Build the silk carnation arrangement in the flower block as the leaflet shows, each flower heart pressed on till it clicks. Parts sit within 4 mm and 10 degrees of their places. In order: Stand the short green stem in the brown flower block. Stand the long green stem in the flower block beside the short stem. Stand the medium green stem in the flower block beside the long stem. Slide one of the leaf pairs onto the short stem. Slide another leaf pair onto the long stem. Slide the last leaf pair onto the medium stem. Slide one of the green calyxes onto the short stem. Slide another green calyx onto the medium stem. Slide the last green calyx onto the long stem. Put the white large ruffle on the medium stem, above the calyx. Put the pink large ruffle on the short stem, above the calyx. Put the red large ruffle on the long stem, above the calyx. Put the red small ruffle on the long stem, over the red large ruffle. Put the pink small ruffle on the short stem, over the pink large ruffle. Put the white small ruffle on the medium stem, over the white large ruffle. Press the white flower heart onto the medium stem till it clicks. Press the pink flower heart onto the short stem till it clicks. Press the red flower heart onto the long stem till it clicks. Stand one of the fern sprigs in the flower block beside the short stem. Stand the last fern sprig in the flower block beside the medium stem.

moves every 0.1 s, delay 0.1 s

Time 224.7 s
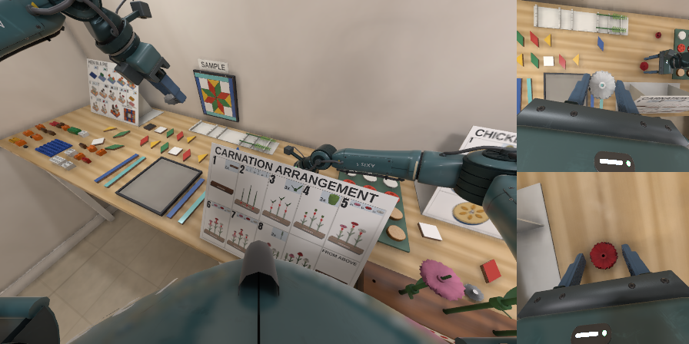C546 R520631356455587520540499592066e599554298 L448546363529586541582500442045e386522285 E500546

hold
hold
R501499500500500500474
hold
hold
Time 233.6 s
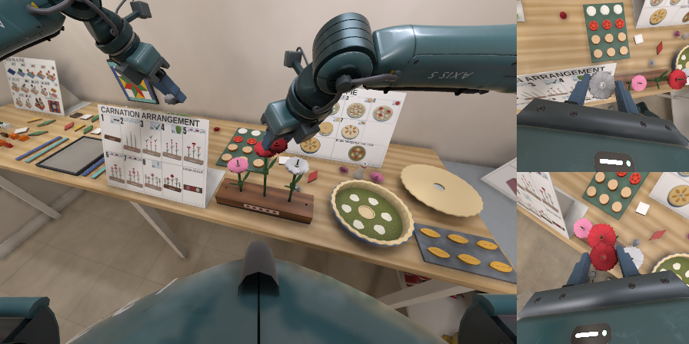C546 R508561332475586544586499551047e597514296 L448546363529586541582500442045e386522285 E500546

R489503520
R492504515
R495505508
R498507503
R500507501
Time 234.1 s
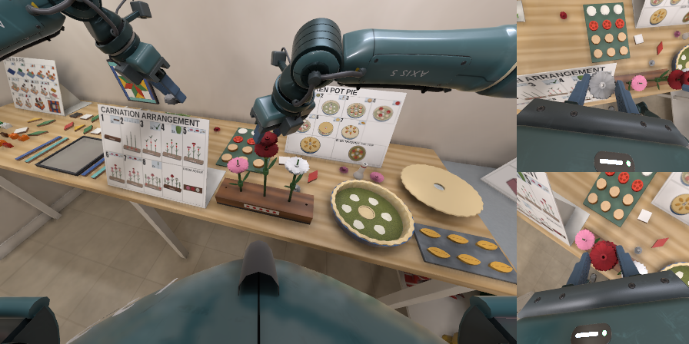C546 R503563340475586544586498551047e592515300 L448546363529586541582500442045e386522285 E500546

R500504500
hold
hold
R500504500500499500509e500498499
R500508500
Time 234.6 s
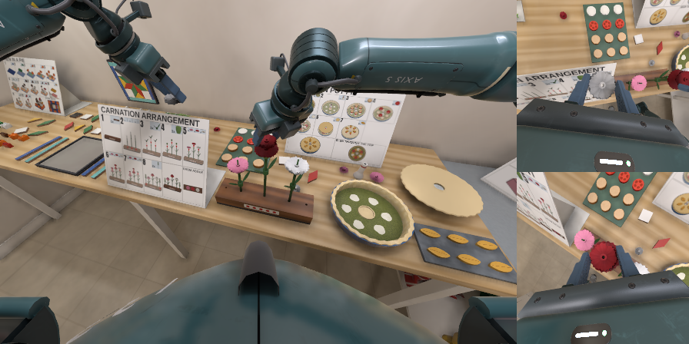C546 R503565341475586544586499551047e592516300 L448546363529586541582500442045e386522285 E500546

R500509499500500500500
R501507500
R500503500
R500501500
hold
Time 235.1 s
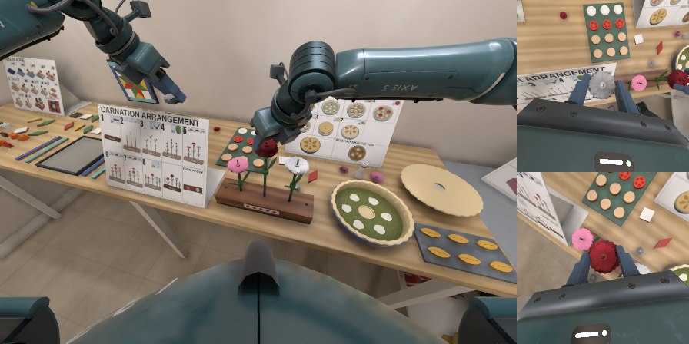C546 R503568340475586544586498551048e592517300 L448546363529586541582500442045e386522285 E500546

hold
hold
R500501500500500500518
hold
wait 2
R501498499
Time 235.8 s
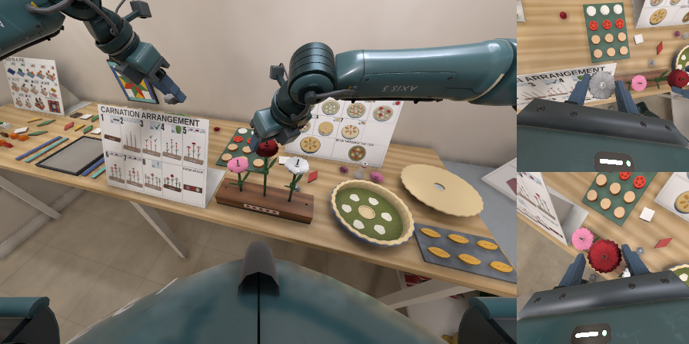C546 R503568340475586544586498552066e592517300 L448546363529586541582500442045e386522285 E500546

R503490496
R507483492
R519482494
R533485498
R544493505
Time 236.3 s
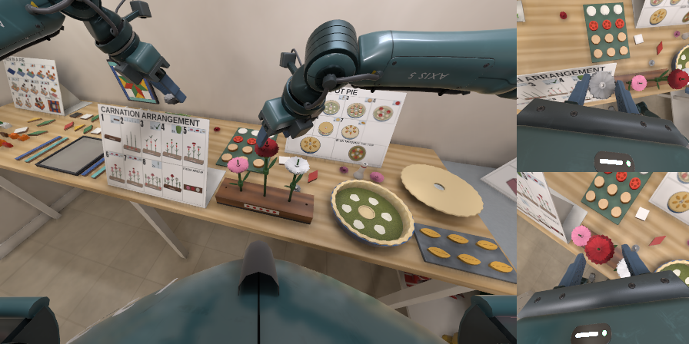C546 R510562338475586544586498551066e596515297 L448546363529586541582500442045e386522285 E500546

R548502511
R549509513e532513475
R548512512e529512474
R547516512
R546520512
